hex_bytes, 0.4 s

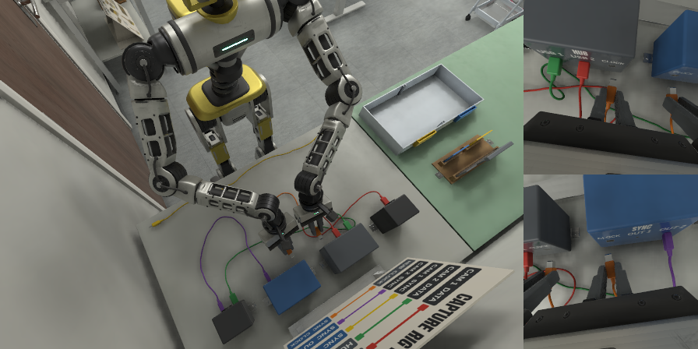R 58 874 124, 30 86 -40, -80 0 -59, 16. L 159 874 185, 23 87 -44, -90 1 -44, 16. Base. Camera 926, -2 91 40, 100 3 0

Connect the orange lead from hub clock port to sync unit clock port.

8AC84386676B8028FFFFF8AB7D08528737FF709FFF800800800
